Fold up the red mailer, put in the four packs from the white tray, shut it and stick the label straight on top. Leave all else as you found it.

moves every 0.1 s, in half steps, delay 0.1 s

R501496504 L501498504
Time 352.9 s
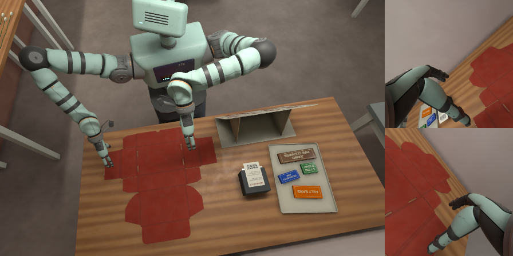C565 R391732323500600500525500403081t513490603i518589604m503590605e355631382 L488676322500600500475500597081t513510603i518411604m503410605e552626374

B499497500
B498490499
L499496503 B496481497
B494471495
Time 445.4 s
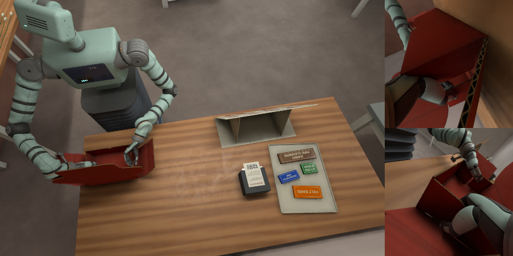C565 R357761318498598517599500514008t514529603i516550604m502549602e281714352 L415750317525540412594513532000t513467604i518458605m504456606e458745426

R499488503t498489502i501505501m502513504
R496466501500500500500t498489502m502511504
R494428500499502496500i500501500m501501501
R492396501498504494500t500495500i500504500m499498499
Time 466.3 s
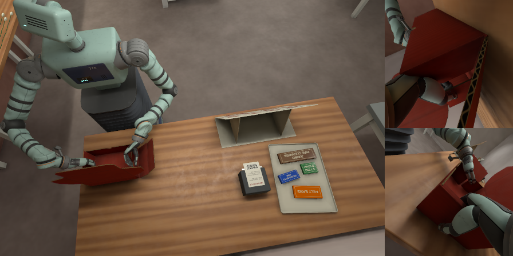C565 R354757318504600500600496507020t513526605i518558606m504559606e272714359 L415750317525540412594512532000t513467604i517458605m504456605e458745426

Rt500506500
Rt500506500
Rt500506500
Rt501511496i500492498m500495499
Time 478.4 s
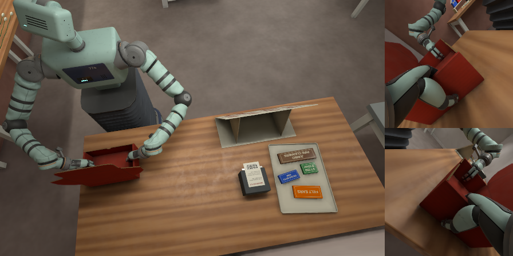C565 R353760317503600499600497507004t512534604i518550604m503552604e273716359 L415757326485599500597515520022t514472603i518438605m503437605e479718392

Lt501488496
Lt501487496i499514497
Lt501487495m500511497
L503498501499500504500t501485494i500515496
L503498501498500507500
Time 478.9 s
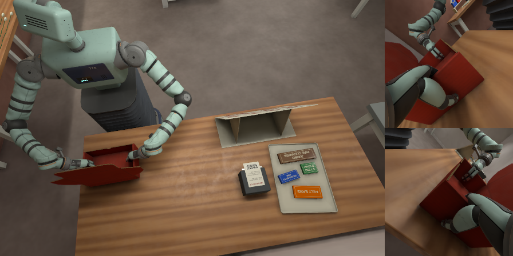C565 R353760317503600499600497507004t512534604i518550604m503552604e273716359 L415757326485599500597515520021t514472603i517438605m504437606e479718392

L503498501499500504500t502484494i500516496m500512497
L503498501t502483493
Lt502482492i499517495m501512496
hold
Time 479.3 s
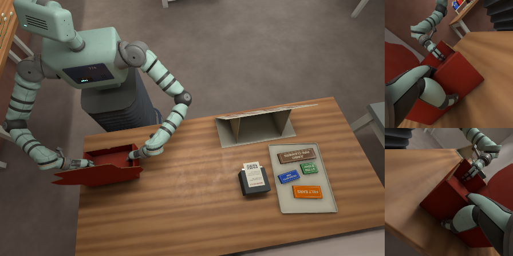C565 R353760317503600499600497507004t512534604i518550604m503552604e273716359 L416757326482598500596518520020t514471603i518439605m503438606e479719393

Lt502481492i499518495m501513496
Lt502480492i500519495m500513496
hold
L502498499499500504500
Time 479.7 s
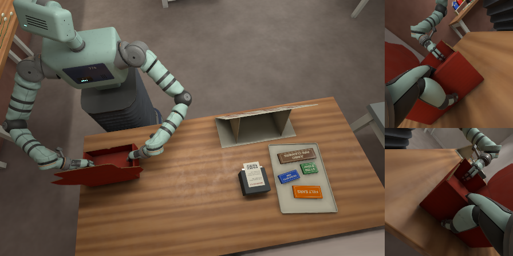C565 R353760317503600499600497507004t512534604i518550604m503552604e273716359 L416757326482598500596518520018t514470602i517441605m504440605e480719393

L503498501497500509500
L501498502497500509500
Lt502478489i499517494m500512496
hold
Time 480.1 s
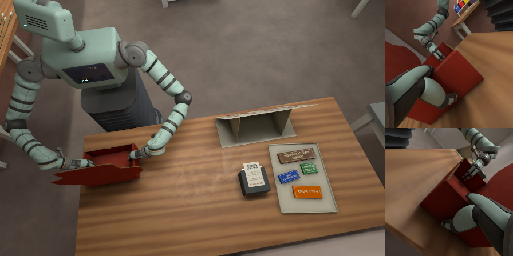C565 R353760317503600499600497507004t512534604i518550604m503552604e273716359 L416757326477597498595523519013t514469602i518444605m503443605e479720394

hold
hold
hold
hold
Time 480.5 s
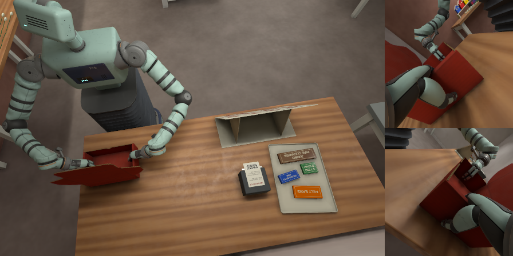C565 R353760317503600499600497507004t512534604i518550604m503552604e273716359 L416757327477597498595523519010t514468602i518446604m503445604e479720395

hold
L498492501
L498488501
L498490501
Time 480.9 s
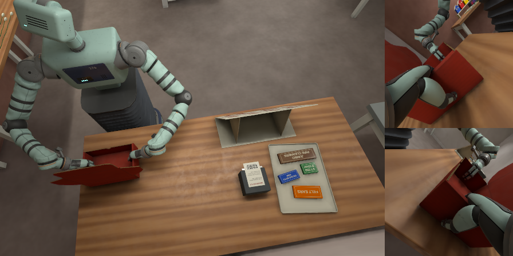C565 R353760317504600499600497507004t512534604i518550604m503552604e273716359 L416756327477597498595523519008t514468602i517447604m503446604e480720394

L500492500500500500500
L500494500503500491500
L498496501505500482500
L498498501505500477500t503477489i499513495m501509497
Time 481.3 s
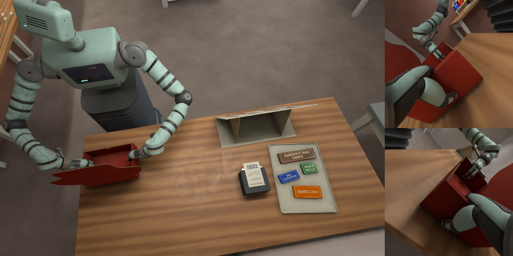C565 R353760317504600499600496507004t512534604i518550604m503552604e273716360 L416755326483599500597517520007t514467601i517448604m503447604e480718393

L498500501504500480500
L498500501503500489500
L500498500
hold
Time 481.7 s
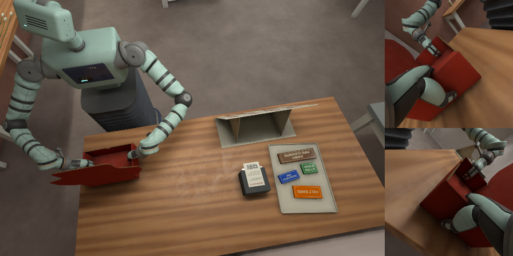C565 R353760317504600499600496507004t512534604i518550604m503552604e273716360 L417756327495600502598505520004t514465602i516449603m504448604e480715389

Lt502478489i501513496m500508497
hold
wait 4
L502494499
L506490500
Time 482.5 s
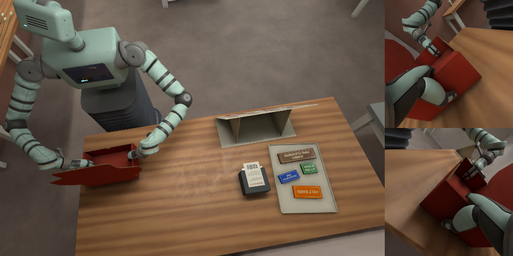C565 R353760317504600499600496507004t512534604i518550604m503552604e273716360 L417756326495600502598505520004t514465602i518449604m504448604e480715389

L507492502
L507496502
L506508500t502480489i499515494m500511496
L506518500
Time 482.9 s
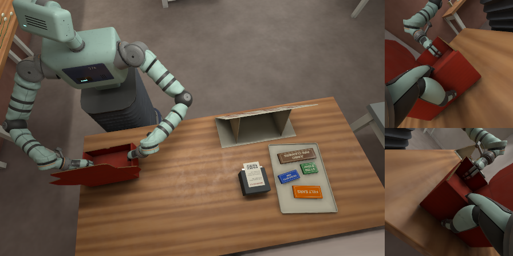C565 R353760317505600499600495507004t512535604i519550604m503552604e273716360 L417755326494600502598505520004t514464602i518448605m503447605e481714389

L504522501
L504526501
L504522501e491516505
L504522501
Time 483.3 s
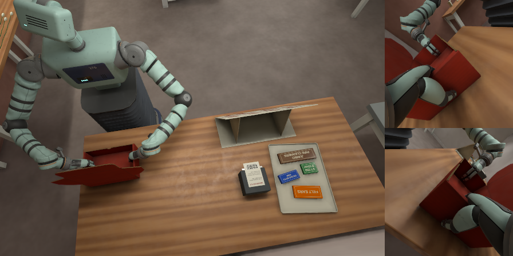C565 R353760317502600499600498507004t512534604i518549604m503552604e273716359 L417758327494600502598506520004t514464602i518448604m503447605e480716390

hold
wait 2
L504524501t501486493i499512495m501508497
L504526501t501490496i499509497m501506498
L504528501t500493497i499507498m500505499
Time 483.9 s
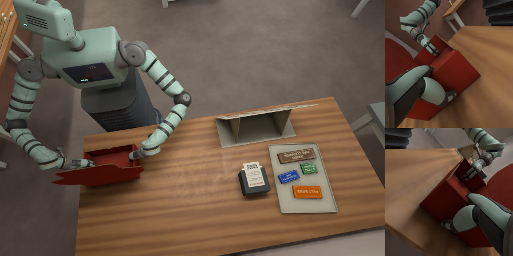C565 R353760317502600499600498507004t512534604i518550604m503552604e273716359 L417759327493600502598506520004t514464602i518449604m503448604e479717390

L503530501t500495498i499505499m500504499
L502532499t500496499i500504499
Lt500496499m500503499
L504528501t500496499i500502499
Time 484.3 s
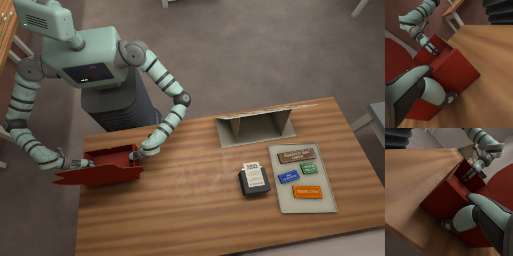C565 R353760317502600499600498507004t512534604i518550604m503552604e273716359 L417760326494600501598506520006t514467602i518449604m503448604e479717390

Lt500496499i500502500m500502500
Lt500496499i500501500
hold
L507520502t500497499m500501500
R498506501 L503504501504500501500t500499500i500501500
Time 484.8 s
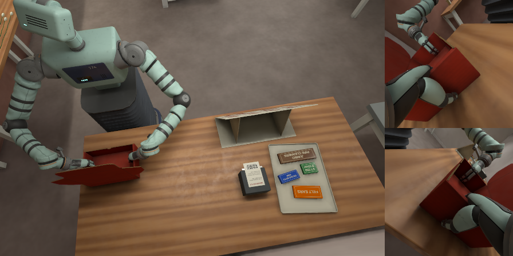C565 R353760317502600499600498507004t512534604i518550604m503552604e273716359 L416760326495600501598504520006t513468603i518450604m503449604e478718389

R499502503 L499484498506502500500t500501500i500499500m500499500
L497472499505502503500t500501500i500499500m500499500
L498460501t500502500i500498500m500498500
L499436503t500502500i500497500m500497500
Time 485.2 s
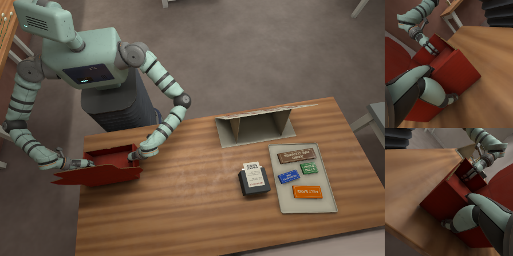C565 R353760317503600499600497507004t512534604i518550604m503552604e273716359 L416758326496600505598503519009t513470603i518449604m503448605e479715388

R501502504 L501412504t500506500i500495500m500495500
L504392505499494504500t500507500m500495500
L509382508495486510500t500506501i500496501
R508502504 L517394514490474520500t500504501
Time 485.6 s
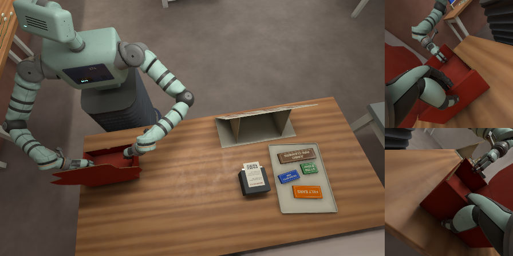C565 R353760317504600499600496507004t512535604i518550604m503552604e272716359 L416739326494600504598505521019t513475604i518444604m503444605e484706386

R516502505 L525410519484462530500t500503501i500498501m500499501e543494568
R530502507 L530418522481458533500e539508582
R545502509 L530424522481456533500e535504585
R558502511 L527432519482460531500e527502578
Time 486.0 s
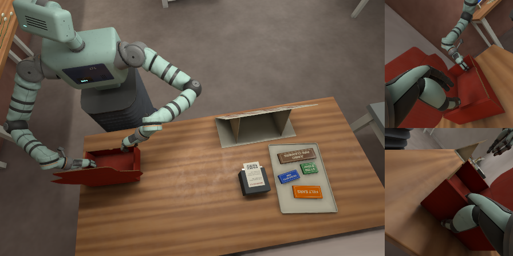C565 R356760318504600499600496507004t512535604i518550604m503552604e275717359 L421718329476596489587526543026t513480605i518441605m503442605e493702398

R569502514 L522442516485466526500
R578502513 L514460512489476518500
R580502515 L509476508493486513500
R578502513 L505488503
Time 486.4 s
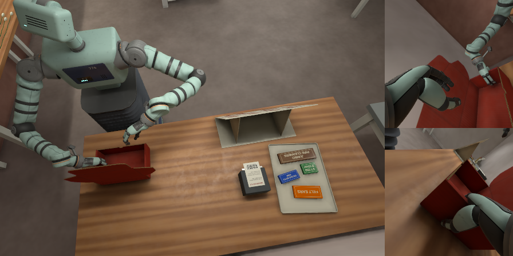C565 R371760320503600500600497507004t512535604i518550604m503552604e285719354 L425705332464588471567547558026t513480605i518441605m503441606e498701412

R573502513 L503496501499498503500
R562502512 L500500500
R550502512
R534502508
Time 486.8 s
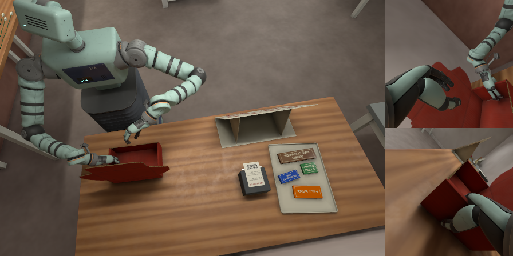C565 R386760322503600500600497507004t512535604i518550604m503552604e297720351 L426704332462587469563549559026t513480605i518441605m503441606e498702414

R521502506t502521490i499489496m500496498
Rt501508498i499496499m500499500
Rt500499500i500501500m500501500
R501502504t500499500i500501500m500502500
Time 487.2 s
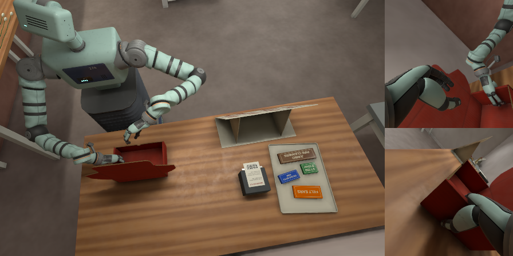C565 R391760323504600500600497507005t512534604i518550604m503552604e301720350 L426704332462587469563549559026t513480605i518441605m503441606e498702414

Rt500499499i501502500m500502500
Rt500499499i500503500m500503500
Rt501494499i500506500m500506500
Rt501488500i500507501m500507501
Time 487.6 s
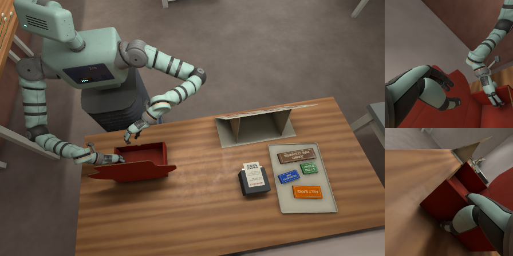C565 R392760323504600500600496507011t512530604i519553604m503554604e301720350 L426704332462587469563549559026t513480605i518441605m503441606e498702414

Ri500505501m500504501
Rt500494500i499502501m500500501
hold
hold
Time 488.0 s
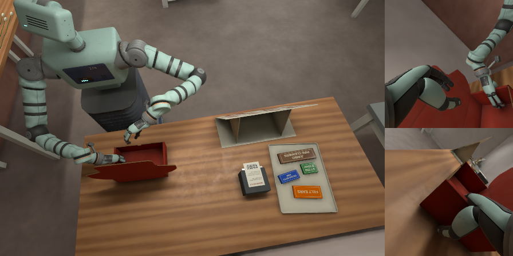C565 R392760323504600500600496507027t513520604i518559605m503560605e301720350 L426704332462587469563549559026t513480605i518441605m503441606e498702414

hold
hold
L496496501
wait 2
R496488501
R496470501
R498442501
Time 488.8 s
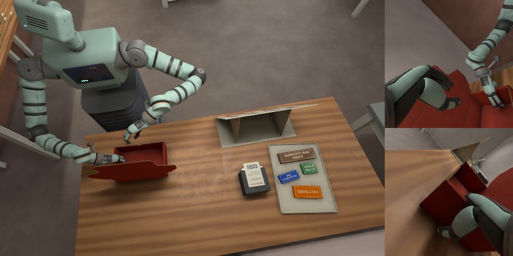C565 R391759323504600500600496507027t513520604i518559605m503558605e301720350 L426704332462587469563549559026t513480605i518441605m503441606e498702414

R496416501500502500500t500496500i500504500m500504500e495466477
R488398502500506500500t500491500i500509500m500510500
R473394500500512500500t500486501i500514500m500515500
R434428496502530499500t500483501i500516500m500517500
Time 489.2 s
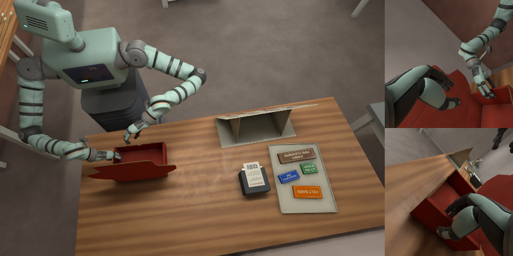C565 R390742323504600499600496505034t512516604i518563605m503563605e298712345 L426704332462587469563549559026t513480605i518441605m503441606e498702414

R393470492503548501500t500487500i500512500
R374492492503556501500e386494544
R372496492503560501500e390494556
R374498492503560501500i500501500
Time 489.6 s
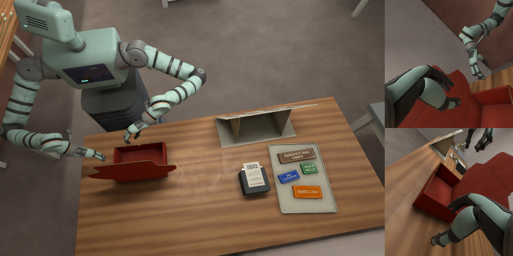C565 R370733321504600499596496473066t512500605i518579605m503579605e278706349 L425704332462587469563550559026t513480605i518441605m503441606e498702414

R374500492501562502500
R374502492501566502500
R376502491503568501500
R377502490503570503500e439464565
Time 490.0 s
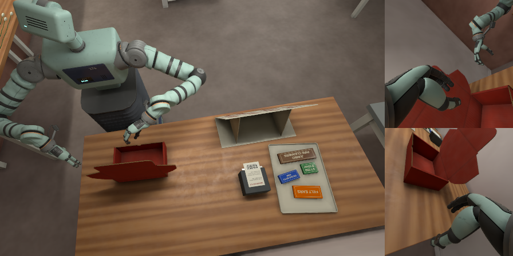C565 R343733319503600498573497432068t512499604i518580605m503579605e257701364 L425704332462587469563549559026t513480605i518441605m503441606e498702414

R379504490501572504500
R386504492501572502500
R391504493501572502500
R395504491501572504500
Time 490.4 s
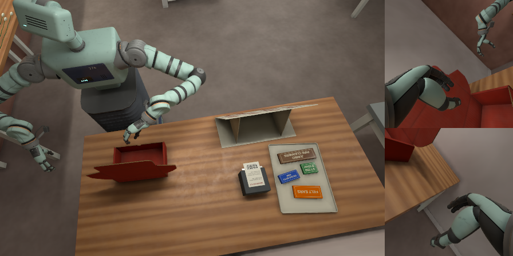C565 R317733317502600499528498404068t512499604i518580605m503579605e245692378 L425704332462587469563549559026t513480605i518441605m503441606e498702414

R399504492503570503500
R410502495503564501500
R424502497501552504500
R447502498501536504500
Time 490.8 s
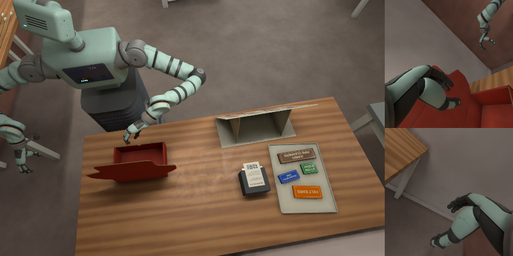C565 R296734316501600500477500403068t512499604i518580605m503579605e240684384 L425704332462587469563549559026t513480605i518441605m503441606e498702414

R468500500501522502500
R484498501499512503500
hold
R501498502500500500500
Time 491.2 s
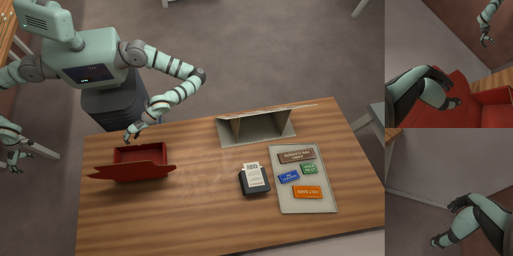C565 R288735315500600500459500409068t512499604i518580605m503579605e240681385 L425704332462587469563549559026t513480605i518441605m503441606e498702414

hold
hold
R498496501 L501496502
R499486503e500494500 L499486504e505476503
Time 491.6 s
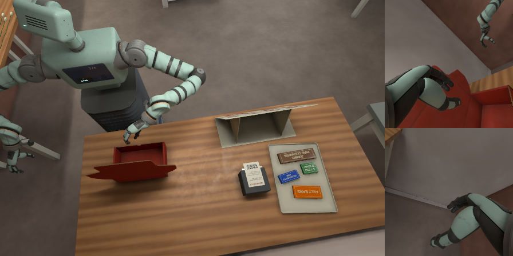C565 R288735315500600500459500409068t512499604i518580605m503579605e240682385 L425704332462587469563549559026t513480605i518441605m503441606e498702414

R501470502e501478502 L499470504e510446505
R501456504e503466501 L499456504497500499500e508428506
R499448504e503460503 L499448504e506426505
R499446503e503460503 L501446504e501434504
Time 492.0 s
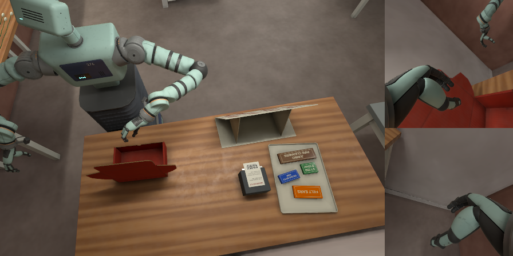C565 R288728315500600500459500409068t512499604i518580605m503579605e240676385 L425696333462587468564550559026t513480605i518441605m503441606e500691415

R501454502e503464503 L501454502e499442504
R501456502e503466503 L500458500e499446503
R500458500e503468503 L500460500e499450503
R500462500e503468501 L501460502e497454503
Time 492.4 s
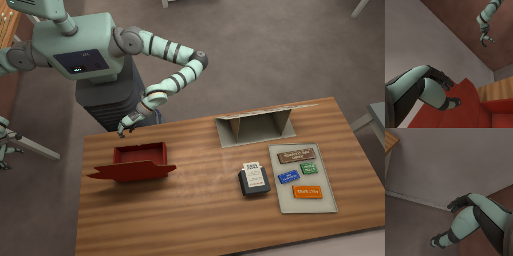C565 R287717315500600500459500409068t512499604i518580605m503579605e241667386 L425686333462587468564550559026t513480605i518441605m503441606e500677416

R501464502e503470501 L501464502e497456503
R501474502e505476503 L501476502503500501500e497462503
Le498478501
hold
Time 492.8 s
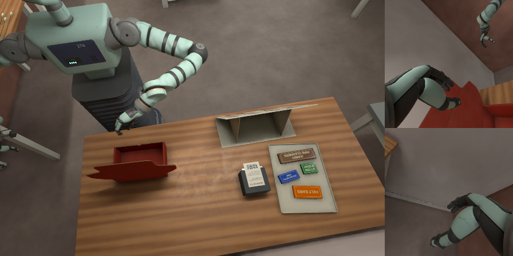C565 R287711315500600500459500409068t512499604i518580605m503579605e241660387 L425680333462587469563549559026t513480605i518441605m503441606e500667417

L500500500
hold
hold
R499496504
